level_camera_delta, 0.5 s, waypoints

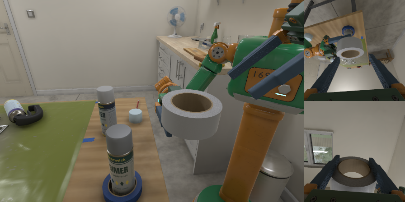R 80 209 294, 16 1 -99, 99 -1 16, 80. L 161 99 281, -70 71 3, -5 0 -100, 80. Camera 1199, 0 45 89, 100 -1 0

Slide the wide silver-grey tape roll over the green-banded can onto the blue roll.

R428501514501536500500 L518496508500501498501
